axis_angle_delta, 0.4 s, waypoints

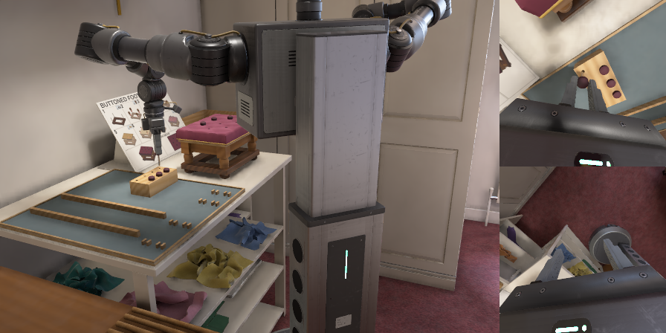R 429 -399 253, 0 0 -100, -93 -36 0, 75. L 498 355 124, 0 0 -100, -100 -1 0, 21. Base. Camera -1023 529 575, 89 -30 -33, -33 -94 -3

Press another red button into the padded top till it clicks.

right position: 0.0 0.0 0.0
left position: 0.0 -0.1 0.5; rotation: 0.10 0.83 -0.55 0.1; gripper: 1.2
base: 0.0 0.0 0.0
